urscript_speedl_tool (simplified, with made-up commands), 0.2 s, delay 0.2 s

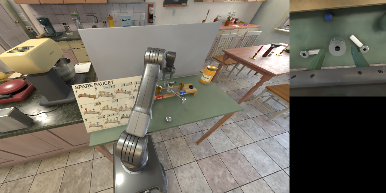R 219 567 790, 0 100 0, -97 0 -25, 66. Base. Head -14 46. Camera 662, 0 72 70, 100 0 0

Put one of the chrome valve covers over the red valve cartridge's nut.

speedl(in_tool([0.000, 0.002, 0.003, 0.00, 0.00, 0.00]), a=5)
rq_move(103)
set_base([0.000, 0.000, 0.00])
set_head([0.00, 0.00])
